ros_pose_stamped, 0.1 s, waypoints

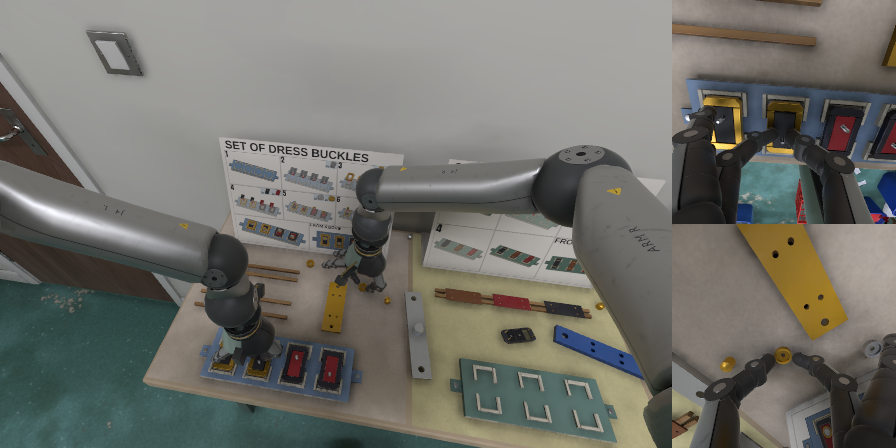R 542 -92 22, 1 1 -100, 66 75 1, 18, tips 0 -19 145, 23 103 129, 0 17 146, -23 102 129. L 374 140 42, 1 0 -100, -21 -98 0, 6, tips 0 10 145, 23 -81 144, 0 -14 147, -23 -87 141. Base. Head -3 49. Camera 134 -4 715, 66 -3 -75, -5 -100 0
right_pose: {position: {x: 0.5419, y: -0.0919, z: 0.0215}, orientation: {x: 0.354, y: 0.935, z: 0.005, w: 0.003}}
right_gripper: {position: 0.0179}
right_thumb: {thumb_x: 0.0000, thumb_y: -0.0187, thumb_z: 0.1451}
right_index: {index_x: 0.0230, index_y: 0.1028, index_z: 0.1288}
right_middle: {middle_x: 0.0000, middle_y: 0.0169, middle_z: 0.1464}
right_ring: {ring_x: -0.0230, ring_y: 0.1024, ring_z: 0.1294}
left_pose: {position: {x: 0.3745, y: 0.1404, z: 0.0424}, orientation: {x: 0.995, y: -0.104, z: 0.004, w: 0.000}}
left_gripper: {position: 0.0060}
left_thumb: {thumb_x: 0.0000, thumb_y: 0.0097, thumb_z: 0.1448}
left_index: {index_x: 0.0230, index_y: -0.0815, index_z: 0.1441}
left_middle: {middle_x: 0.0000, middle_y: -0.0140, middle_z: 0.1469}
left_ring: {ring_x: -0.0230, ring_y: -0.0873, ring_z: 0.1411}
base: {forward: 0.0000, left: 0.0000, turn_left: 0.000}
head: {pan: -0.052, tilt: 0.848}

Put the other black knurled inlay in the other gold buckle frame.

right_pose: {position: {x: 0.5421, y: -0.0918, z: 0.0216}, orientation: {x: 0.351, y: 0.936, z: 0.006, w: 0.001}}
right_gripper: {position: 0.0064}
right_thumb: {thumb_x: 0.0000, thumb_y: -0.0128, thumb_z: 0.1451}
right_index: {index_x: 0.0230, index_y: 0.1023, index_z: 0.1284}
right_middle: {middle_x: 0.0000, middle_y: 0.0119, middle_z: 0.1464}
right_ring: {ring_x: -0.0230, ring_y: 0.1026, ring_z: 0.1294}
left_pose: {position: {x: 0.3745, y: 0.1407, z: 0.0431}, orientation: {x: 0.995, y: -0.100, z: 0.004, w: 0.000}}
left_gripper: {position: 0.0100}
left_thumb: {thumb_x: 0.0000, thumb_y: 0.0163, thumb_z: 0.1443}
left_index: {index_x: 0.0230, index_y: -0.0968, index_z: 0.1337}
left_middle: {middle_x: 0.0000, middle_y: -0.0154, middle_z: 0.1459}
left_ring: {ring_x: -0.0230, ring_y: -0.0976, ring_z: 0.1334}
base: {forward: 0.0000, left: 0.0002, turn_left: 0.001}
head: {pan: -0.042, tilt: 0.845}
